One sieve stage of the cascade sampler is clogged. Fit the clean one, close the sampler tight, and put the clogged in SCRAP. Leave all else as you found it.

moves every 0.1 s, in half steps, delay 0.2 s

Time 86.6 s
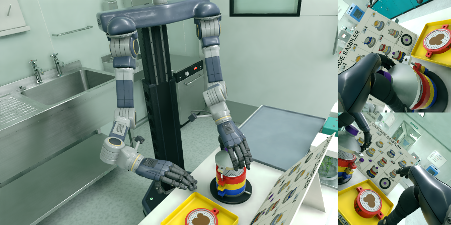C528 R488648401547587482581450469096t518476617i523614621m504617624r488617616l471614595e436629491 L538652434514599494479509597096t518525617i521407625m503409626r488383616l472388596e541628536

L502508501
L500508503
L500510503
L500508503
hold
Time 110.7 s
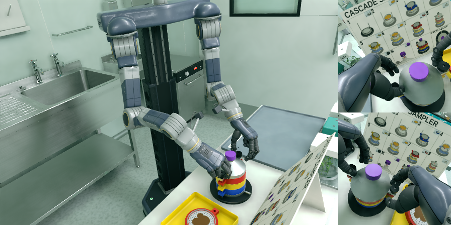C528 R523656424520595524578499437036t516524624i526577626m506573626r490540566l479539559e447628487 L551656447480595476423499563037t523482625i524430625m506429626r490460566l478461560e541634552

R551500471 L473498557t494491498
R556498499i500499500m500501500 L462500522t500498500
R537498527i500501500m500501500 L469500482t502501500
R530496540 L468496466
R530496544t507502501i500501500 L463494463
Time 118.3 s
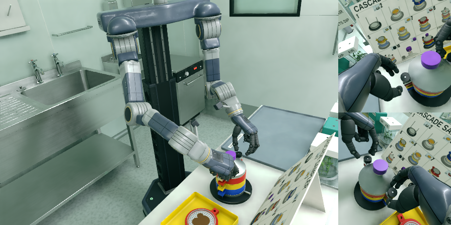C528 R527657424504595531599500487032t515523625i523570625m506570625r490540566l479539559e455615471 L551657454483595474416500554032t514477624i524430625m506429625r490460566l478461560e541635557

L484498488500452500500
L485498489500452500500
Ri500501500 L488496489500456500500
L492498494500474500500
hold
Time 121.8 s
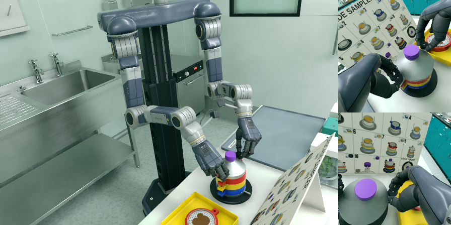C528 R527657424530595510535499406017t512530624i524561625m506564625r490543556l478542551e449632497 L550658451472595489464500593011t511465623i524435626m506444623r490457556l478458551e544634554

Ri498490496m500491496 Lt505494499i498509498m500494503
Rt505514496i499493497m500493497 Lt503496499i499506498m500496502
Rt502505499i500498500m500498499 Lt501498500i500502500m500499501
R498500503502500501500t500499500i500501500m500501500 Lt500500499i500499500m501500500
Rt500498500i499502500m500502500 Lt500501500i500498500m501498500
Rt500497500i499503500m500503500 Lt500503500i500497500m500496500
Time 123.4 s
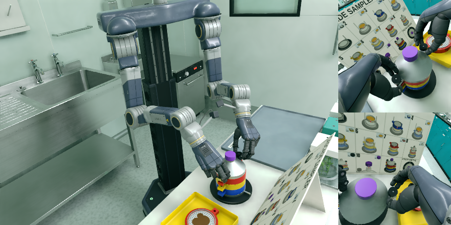C528 R527658424527595515546501411033t515522624i523570626m506570625r490541564l478540558e449631494 L548658450472595486454500589032t514476624i523429625m506430625r490459564l478460558e543635555

R498496499498444499500t500503500r500499501 L498498503500442500500
R500496500500444500500r500499501 L497496500500444500500i500501500l500500501
R503494500500444500500l501499501 L496496502500444500500l500501501
R501496498500444500500 L496496502500444500500
R500496500500444500500 L496498502500444500500
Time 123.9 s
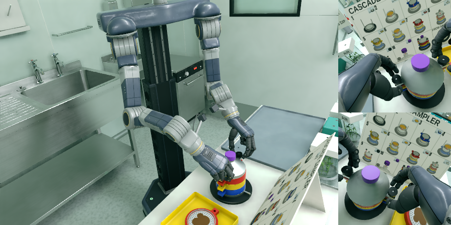C528 R527657424515595527587500451031t515524624i523570626m506570625r490540566l478539559e450624481 L548657450485595473413500549031t515476624i524430625m506430625r490460566l478460559e541634552

R502496501500448500500 L497498500500446500500
R502496501500468500500 L499498502500466500500
hold
hold
R499498504498500499500
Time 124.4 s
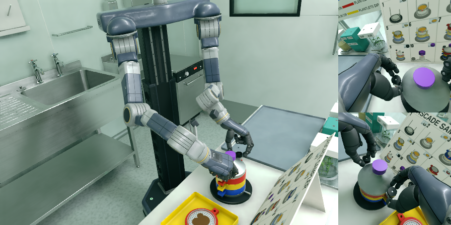C528 R527657423504595531599500485031t515524624i523570626m506570625r490540566l479539560e454615471 L548657449496595469401500514031t515476624i524430625m506430625r490460566l479461560e539632544

hold
hold
R502504501t500504500i501495500m500497500 L499504502t500496500i500504500m500504500
R500506503t500505500m500496500 L500506503t500495500i500505500
Rt499505500i500495500m500496500 L500504503t500495500i500505500m500505500
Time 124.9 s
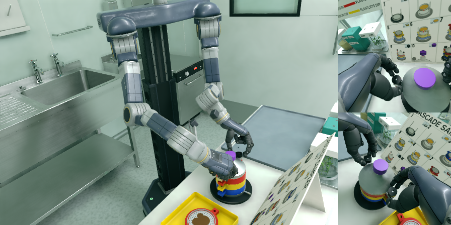C528 R527657423505595530599499485029t516525624i523568625m506569625r490540566l479539560e454616471 L548657450496595469401500514029t515475624i524431625m506431625r490460566l479461560e539632544

Rt499505500i500495500m500496500 Lt500496500i500505500m500505500
Rt500504500i500499500m500496500 Lt500496500i500504500m500505500
R499504504502502501500t500501499i500499499m500501500 L499498502500502500500t502482494i498509497m499508496r500500499l500500499
R498504506502514501500t502519494i498490497m500493497r500500499l500500499 L499498502500516500500t505464483i497517493m499516491r500500497l501500497
R498502506499528502500t504534485i497482494m500486493r500500497l501500497 L500498503500528500500t505461480i497519492m499519490
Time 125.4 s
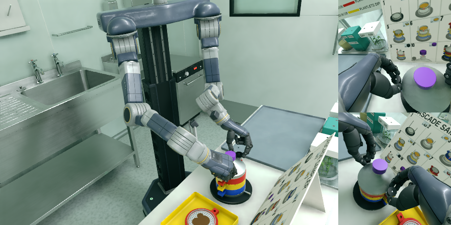C528 R527657423505595530599499485020t515529625i524564626m506564625r490540566l479539560e454616472 L548657450496595469401500515019t515470625i524437626m506436626r490460566l479461560e539632544

R496502505499534502500t506542478i497478491m499482491 L503498502500534500500t504468485i498516494m500517493r500500497l501499497
R498502503500536500500t507539480r500500497l501500497 L503498502500536500500t501476490i498512496m500513495r500500497
R499500504500536500500t508536482r500500497 L503496502499536502500t500479492i498510496m500510496r500500497l500500498
R499500504500536500500t509533485i495481493m500484493r500500497l500500498e486522529 L503496500499536502500t498482493i498508497m499508497r500500497l500500498
R499500504500536500500t510528488i495483494m501489496r500500497l500500498 L502498501500536500500t498485494i499507497m500507497r500500497l500500498
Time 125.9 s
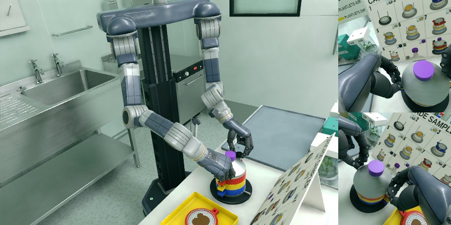C528 R526657424514595528590500456012t511534623i526562625m504561623r490540562l479539556e450623480 L548658450486595473410500544016t517468624i524438625m506437624r490460561l479460555e540634551

R499500504500536500500t510524491i496485495m501492497l500501498 L502496501498534499500t498483493i499508497m500507497l500499498
R501500506500538500500t509519493i497487495m501494497r500501497l500501498 L502498501499534502500t498478491i499511496m500510496r500499498l500499498
R501500506498538499500t508516495i497488496m501495498l500501498 L502498501499536502500t500468485i498516494m499514493
R502500504498536499500t508514496i497490497m501496499 L502496501500536500500t501462481i497519493m499517492l500499499
R502500504500536500500i497489497r500501499l500501499 L504496501500536500500t501462480m499518491r499499499l500499499
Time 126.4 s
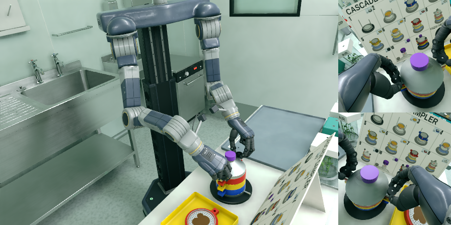C528 R526657424522595521570500428015t512533623i525563625m506562624r490541558l479540552e448628489 L548658450478595478430500571015t517468623i524438624m506437624r491460557l479459552e542635555

R501500506500536500500t509516495i497488496m500494498 L504496501500536500500t501461480i497520492m500519491
R501500506500536500500t509518494m500493497r499501499l500501499 L504496501498536499500t500464482i498518493m501517493r499499499
R502500504500538500500r499501499 L504496501497536500500t499467484i498516494m501515494r500498499
R502500504500536500500t510520493i496487495m499490496r500501499 L503496500499532502500t498470487i497513495m499513495
R500500503500522500500t510523492m499489495r500501499 L503496500500520500500t497475490i497511497m499511496
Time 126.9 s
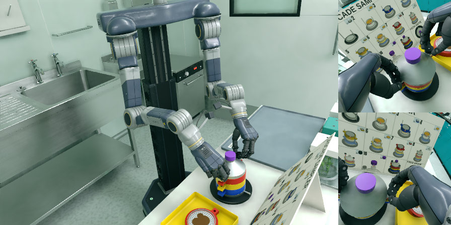C528 R526657424527595514546500411017t512531624i525563625m506564625r490542556l478541551e448631495 L548658450473595486455500589015t517468624i525439625m507437624r490458556l478458551e544635555

Rt511525491i497486495m499487494 Lt496478492i498509497m500509496
Rt511526490m499486494 Lt496481493i499508497m500508497
R499500502500502500500t511527490i497485495 Lt495483494i499507498m500506498
Rt509521493i498489496m499489495 Lt496487496i499504498m500504498
Rt503507499i499496499m500496499 Lt499495499i500502500m500502500
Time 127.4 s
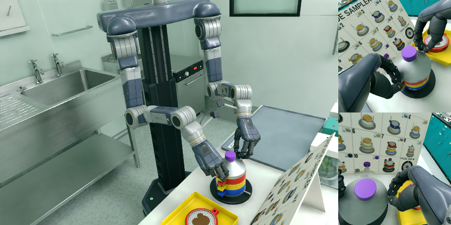C528 R526657424529595510534500406017t512531624i524562625m506565625r490543556l478542551e449632497 L548658450471595489466500594016t517469624i524439625m506437625r490457556l478458551e544634554

R502498501t500499500i500501500m501501500 L500496503t501500500i500499500m500499500
Rt500498500i500502500m500502500 L500494503t500502500i500498500m500498500
R499494502t501497500i500503500m500504500 L502494504t500502500i500497500m500497500
R492484494t501496500i500504500m500505500 L507486510t500503500i500496500m500496500
R486474485t502488500i500512500m500511500r500500503l500499504 L512476521t499512499i500489500m500488500r500502504l500502504
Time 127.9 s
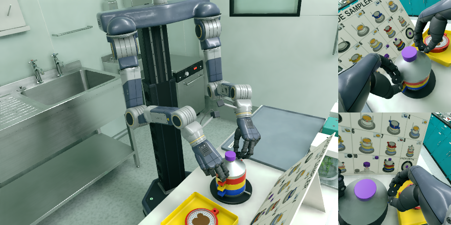C528 R526657424529595510534500406022t511529624i524564626m506566625r490543556l478542551e449632497 L548657450471595489466501594021t517472624i524437625m506435625r490457556l478458551e544634553

R475466479496494499500t502482500i500518500m500517500r500499503l500499503 L517468535498498496500t499518500i500480500m500481500r500501504l500501503
R465464474490488497500m500513500r500498507l501498505 L518466546494496491500t499515500i500484500m500486500r500502507l501502506
R458474476485482497500t501492500r500499504l500500503 L517472557490490483500t499508500
R455482480482476494500m500501500l500501503 L516478566487486478500r500500503l500500503
R457486481479474495500r500500502l500500502 L514480569483486475500r500500502l500500502
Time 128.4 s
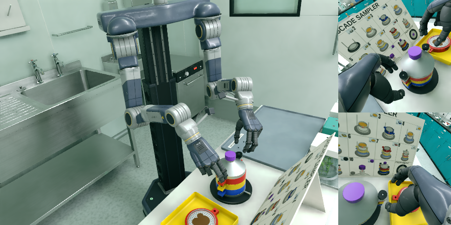C528 R520650418530595507539495408058t514511624i524583626m506584625r490541561l478540555e447631495 L553650458476596485464505593058t516490624i524416625m506416625r490459562l479461556e542636561

R458486479479474495500 L515482571483486475500r500500502
R457488481479474495500r500500502 L515484571485484474500
R455488480479474495500r500500502l501500501 L515484568485484474500r500500501
R457488481478472496500 L515482568483486475500
R458486479478472496500 L515484568483486475500e447458595
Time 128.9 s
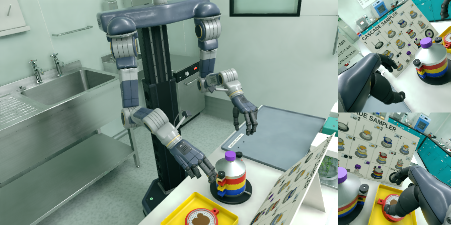C528 R507646412535594495561474425060t514509624i524584626m506584625r490541565l478540558e442632498 L559644478505594467454531583060t515491624i524415625m506416625r490460565l479461559e531634588

R455486480479474495500l500499501 L514486565485486477500
R455488480479474495500 L511488553487488481500
R455488480479474495500 L505494531492492487500
R458488479479474495500e477488473
R458488479481474496500 L502500501500500500500
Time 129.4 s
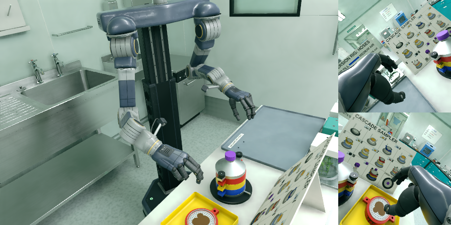C528 R497643406541590487574459447060t514509624i524584626m506584625r490541565l478539560e437630494 L563640492526587458453549573060t515491624i524415625m506416625r490460566l479461559e518622608

R461490482482476497500
R477492491487486498500
hold
hold
hold
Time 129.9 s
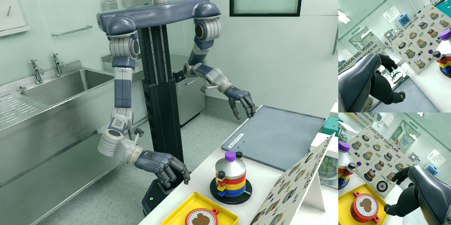C528 R488640401547586481580450469060t514509624i524584626m506584625r490541565l478539560e434628489 L563640492527587458453550573060t515491624i524415625m506416625r490460566l479461559e518623608

hold
hold
hold
hold
hold
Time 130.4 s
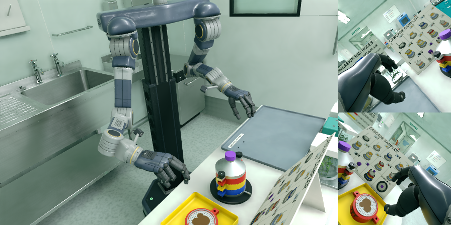C528 R488640401547586481581450468060t514509624i524584626m506584625r490541565l478539560e434628489 L563640492527587458453550573060t515491624i524415625m506416625r490460566l479461559e518623608

hold
hold
hold
hold
hold
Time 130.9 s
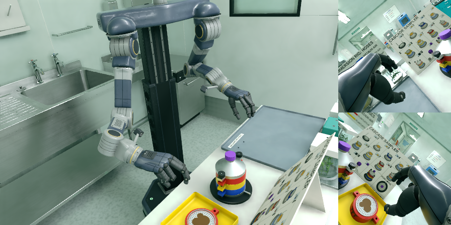C528 R488640401547587481581450468060t514509624i524584626m506584625r490541565l478539560e434628489 L563640492527587458453550573060t515491624i524415625m506416625r490460566l479461559e518623608

done
